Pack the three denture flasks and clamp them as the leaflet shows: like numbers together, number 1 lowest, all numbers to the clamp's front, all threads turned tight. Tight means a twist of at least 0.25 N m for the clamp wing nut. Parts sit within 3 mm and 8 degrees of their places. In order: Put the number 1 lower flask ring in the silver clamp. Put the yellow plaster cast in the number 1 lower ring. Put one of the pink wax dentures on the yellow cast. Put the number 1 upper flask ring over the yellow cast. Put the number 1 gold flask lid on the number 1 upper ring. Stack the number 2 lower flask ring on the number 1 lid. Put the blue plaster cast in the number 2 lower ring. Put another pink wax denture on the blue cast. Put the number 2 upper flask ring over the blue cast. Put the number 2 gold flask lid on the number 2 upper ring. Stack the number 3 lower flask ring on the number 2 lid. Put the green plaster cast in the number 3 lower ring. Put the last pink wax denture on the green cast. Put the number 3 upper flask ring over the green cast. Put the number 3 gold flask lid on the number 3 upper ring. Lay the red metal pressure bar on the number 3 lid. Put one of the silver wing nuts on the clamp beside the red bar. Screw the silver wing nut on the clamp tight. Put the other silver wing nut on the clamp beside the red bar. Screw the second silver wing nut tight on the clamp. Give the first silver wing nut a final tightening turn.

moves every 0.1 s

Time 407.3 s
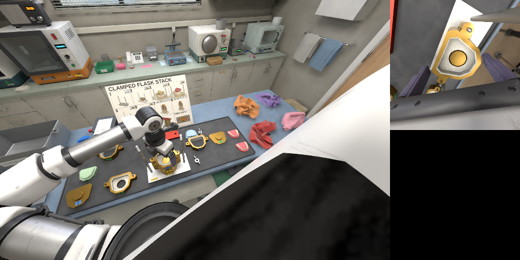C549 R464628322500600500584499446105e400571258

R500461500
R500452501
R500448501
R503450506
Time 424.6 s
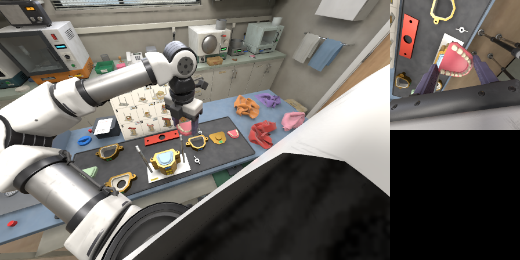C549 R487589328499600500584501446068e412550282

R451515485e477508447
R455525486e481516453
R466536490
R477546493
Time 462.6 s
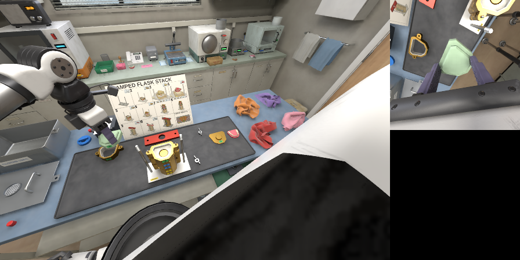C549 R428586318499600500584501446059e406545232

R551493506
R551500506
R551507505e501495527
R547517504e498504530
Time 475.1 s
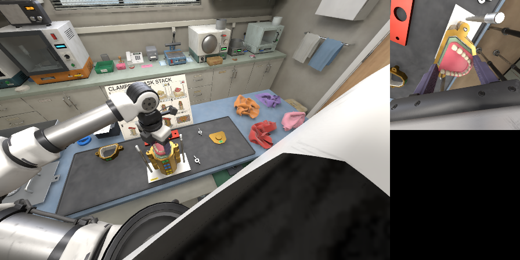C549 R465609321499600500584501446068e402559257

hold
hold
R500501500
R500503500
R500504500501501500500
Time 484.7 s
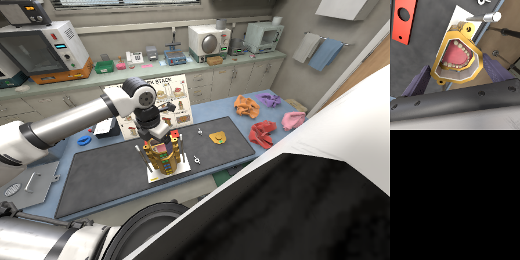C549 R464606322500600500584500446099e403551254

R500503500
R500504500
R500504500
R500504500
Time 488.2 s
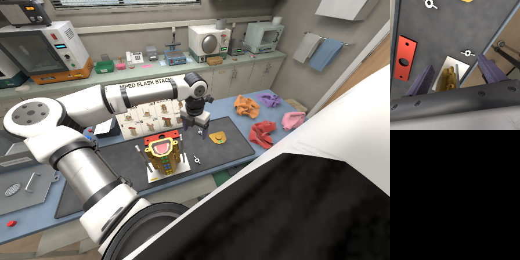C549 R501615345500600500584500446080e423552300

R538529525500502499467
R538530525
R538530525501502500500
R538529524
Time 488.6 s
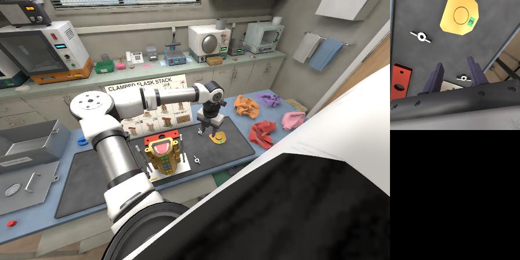C549 R518628356500600499583500444047e438558316

R536530524501502500500
R532529521
R523525515
R514518510
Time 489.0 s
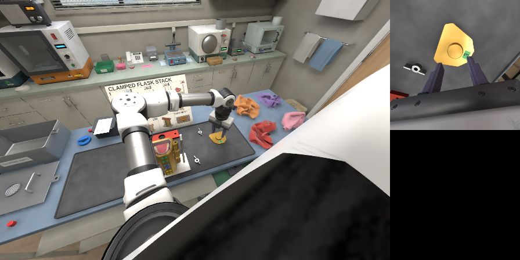C549 R531640365499600500582500443047e452566326

R506509505
hold
hold
R500507500500501500500
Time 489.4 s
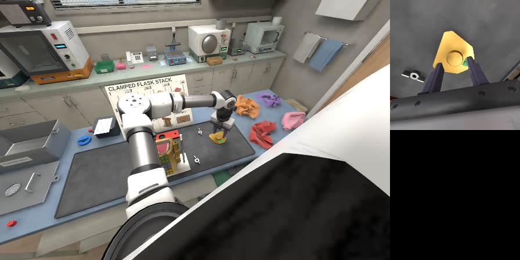C549 R533642366500600500582500443047e454567327

R500514501500502500500
R500516501
R500513500
R500507500
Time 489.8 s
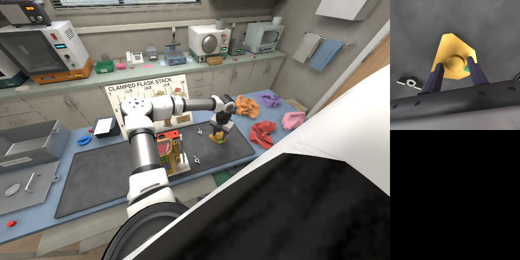C549 R533648366500600500581500441047e454570327

R500502500
hold
R500500500500500500477
hold
hold
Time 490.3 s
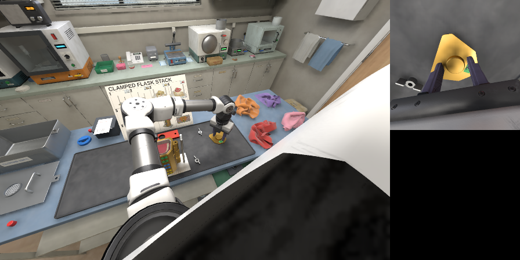C549 R533649366500600500581500441045e454571327

hold
hold
hold
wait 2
R497487498
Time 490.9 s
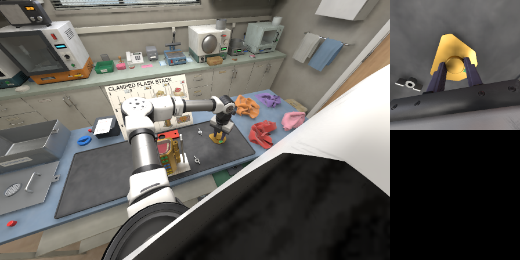C549 R533648366500600500581500441035e454571327

R493473495
R486460491
R480453487
R476451484e474477481
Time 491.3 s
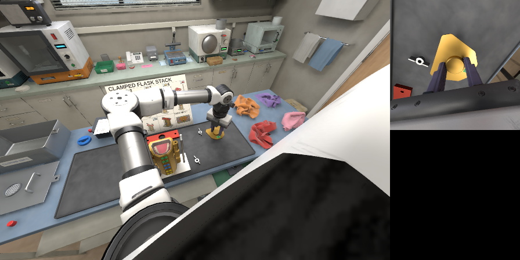C549 R526631362500600500581500441035e447562323

R475453483e474479479
R474454483e475477477
R474453483
R473454482
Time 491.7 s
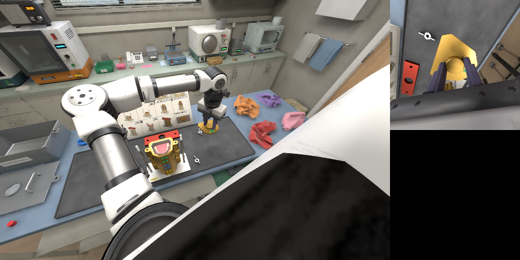C549 R515611354500600500581500441035e436552313

R472455481
R470457480
R468460478
R464467476
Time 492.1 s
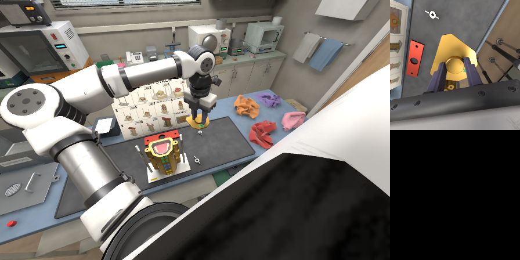C549 R501594345500600500581500441035e426544299

R461473474
R458480471500500500500
R456488470
R454498470
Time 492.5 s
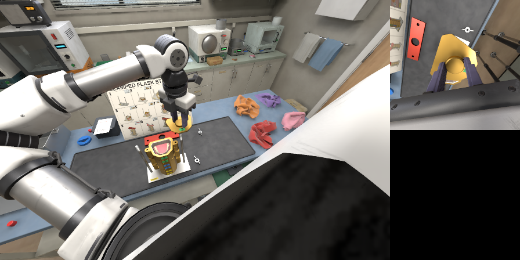C549 R483587332500600501581501441035e414544280

R455506470500500501500
R462519474e477526458
R470529479e482530467
R482530487e488524478
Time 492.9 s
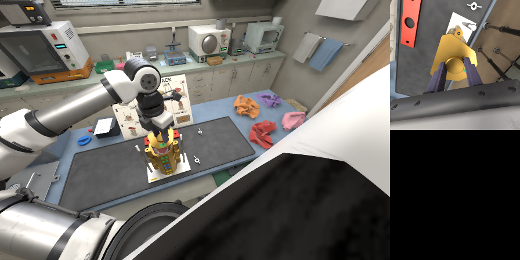C549 R467597322499600501581501441035e404554262

R492525495e494515490
R498513499e498507498
R500503500e499502499
Re499500499
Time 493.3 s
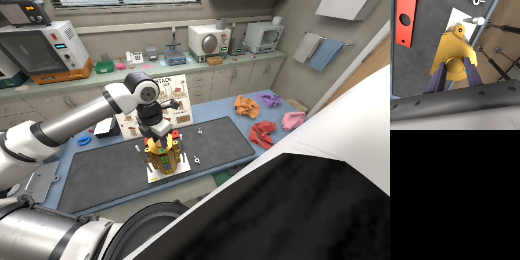C549 R466602321499600501581501441035e402559260

hold
hold
R500501500
R500503500500500499500
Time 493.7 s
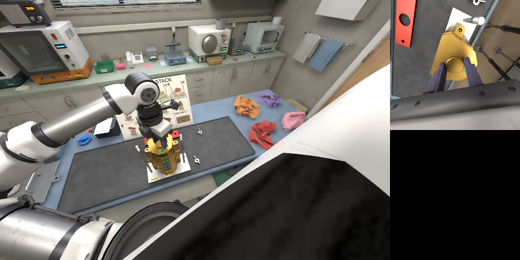C549 R466603321499600501581501441035e402559260

R500503500
R500502500
R500502499
R500503499
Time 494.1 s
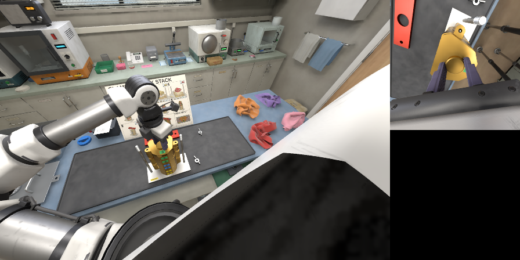C549 R466604321500600501581501441035e402560259

R500503500
R500503500
R500503500
R500503500
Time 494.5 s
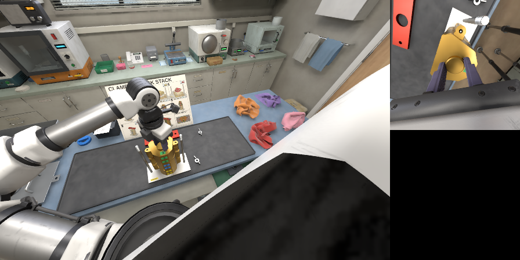C549 R466606321500600501581501441035e402561259

R500499500
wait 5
R500500499500500500512
hold
hold
hold
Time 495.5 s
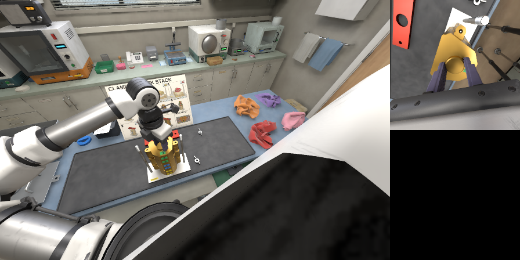C549 R466606321500600501581501441042e402561259

hold
hold
R500499501
R500491503
R499482506
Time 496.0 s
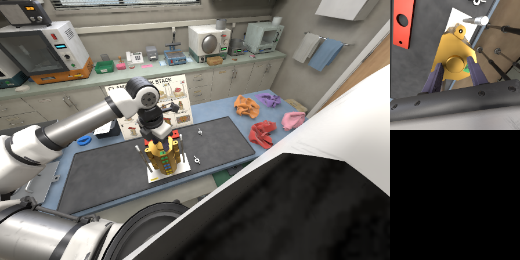C549 R466604322500600501581501441047e402560260

R495480519499503500500
R491484534499507500500e509480518
R488496543500510500500e510482521
R487508546501512500521e507500526
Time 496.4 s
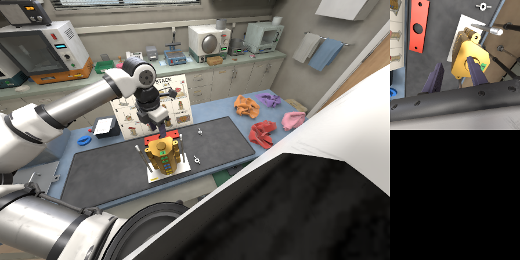C549 R463598332500600500577500436047e405554267

R488521543501514500500
R490532538500515500500
R491538533500516500500
R492542530501516500500
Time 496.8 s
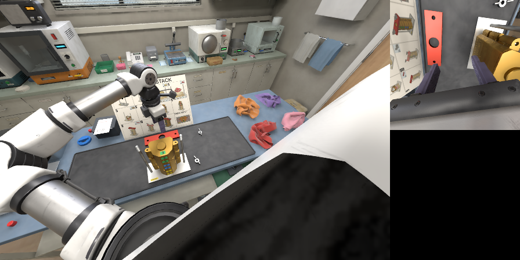C549 R458610352500600499559499419068e407562278

R493545527501515500500
R494546525501515500500
R494546523501514500500
R495544521501512500500
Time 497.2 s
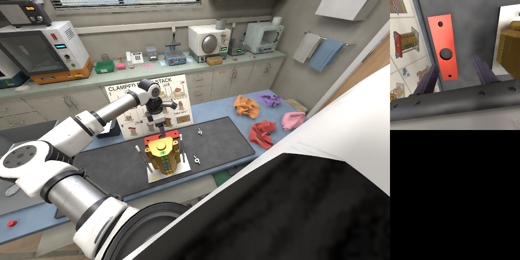C549 R455630363500600499540499408068e409572285

R496537516501508500500
R497529511501504500500
R499517506
hold
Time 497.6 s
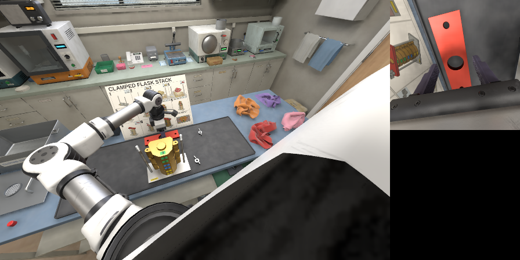C549 R454643368500600499532499405068e411579289

hold
R500508500500501500500
R499516501
R500518501500501500500
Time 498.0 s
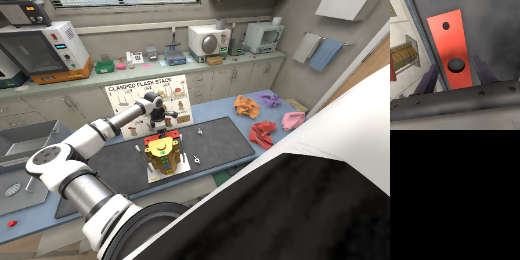C549 R454645368500600500532499405068e411581289

R500514500
R500507500
hold
hold
R500500499500500500476
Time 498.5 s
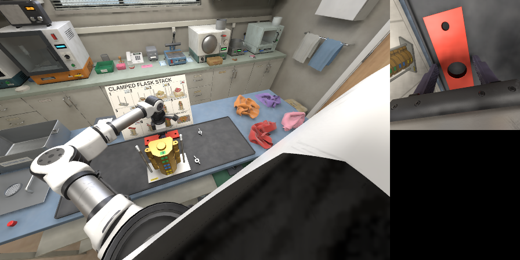C549 R453650368500600500531500405068e411582289

hold
R500500500
hold
hold
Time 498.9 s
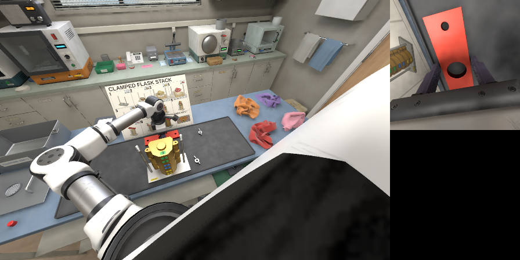C549 R453650368500600500531499405056e411582289

hold
hold
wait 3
R501488498
R502475496
